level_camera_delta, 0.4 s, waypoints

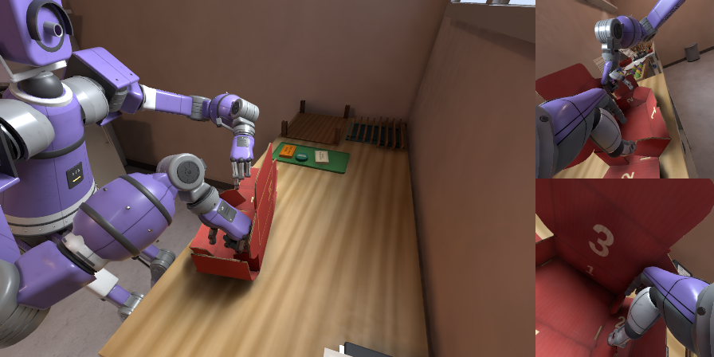R -93 460 373, -16 99 3, 97 16 -19, 52, tips 15 0 125, 16 90 125, 6 43 74, -10 40 66. L -101 437 590, -8 96 -26, -8 26 96, 22, tips 15 -21 124, 15 -73 125, 7 -43 74, -10 -40 66. Base. Camera 1372, -1 59 81, 100 2 0

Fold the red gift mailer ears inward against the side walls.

R498507499500500502502t500501500i500503501m500500500r500500500 L500519499500500500494t500493500i501505500m499500500r500500500 B500500500
